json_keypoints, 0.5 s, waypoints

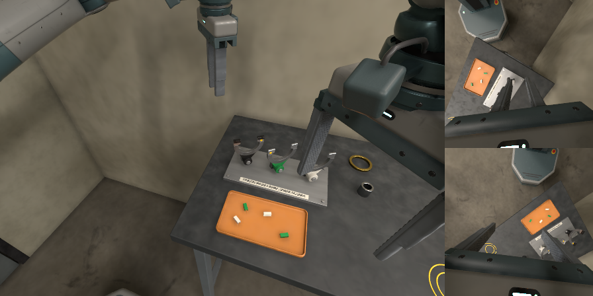R 613 -105 289, 0 0 -100, 0 100 0, 128. L 608 290 267, 0 0 -100, 10 99 0, 36. Camera 398 -190 552, 31 65 -69, 90 -43 0
{"right": {"points": [613.4, -104.6, 409.0, 613.1, -179.0, 289.2, 613.2, -31.0, 288.8]}, "left": {"points": [608.4, 290.0, 386.8, 610.7, 318.2, 266.8, 605.0, 262.4, 266.7]}}

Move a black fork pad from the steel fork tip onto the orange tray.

{"right": {"points": [612.5, -105.4, 409.2, 612.4, -179.6, 289.3, 612.4, -31.6, 289.1]}, "left": {"points": [636.0, 232.9, 293.2, 642.2, 260.5, 173.3, 629.9, 205.8, 173.1]}}
